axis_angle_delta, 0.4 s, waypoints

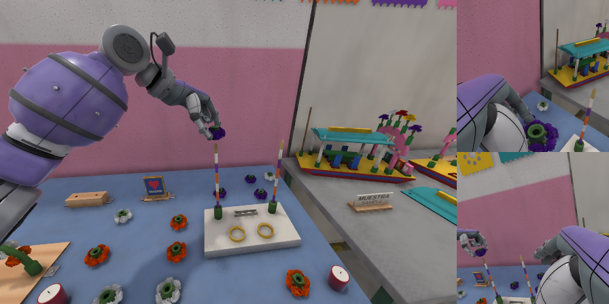R 311 -366 409, 17 76 -63, 98 -5 21, 96, tips 15 -12 123, 21 106 124, 4 106 125, -13 107 122. L 600 -14 320, -22 -45 -86, -89 46 -2, 24, tips 15 -19 124, 15 -73 125, 7 -44 65, -10 -42 58. Base. Head -6 26. Camera 212 -10 448, 90 -9 -43, -10 -99 0

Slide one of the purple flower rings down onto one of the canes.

right position: 0.0 0.0 0.0; thumb: 0.0 0.0 0.0
left position: -0.2 -0.1 -14.7; rotation: -0.08 -0.99 0.12 0.6; gripper: 0.9; thumb: -0.1 -0.7 -0.1; index: 0.1 0.6 -0.1; middle: 0.0 0.0 0.0; ring: 0.0 0.1 0.1
base: 0.0 0.0 0.0
head: 0.1 0.1
